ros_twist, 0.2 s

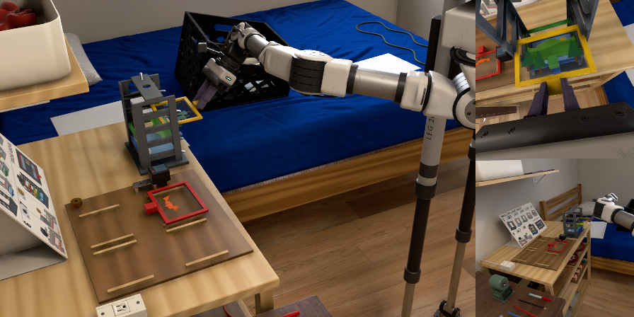R 468 -691 134, 64 -22 -73, -33 -94 -1, 23. Base. Camera 1382 549 878, -55 -65 -52, -74 67 -5

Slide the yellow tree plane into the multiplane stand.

twist: {linear: {x: 0.125, y: -0.045, z: -0.002}, angular: {x: 0.00, y: 0.00, z: 0.00}}
gripper: {position: 0.000}
cmd_vel: {linear: {x: 0.000, y: 0.000}, angular: {z: 0.00}}
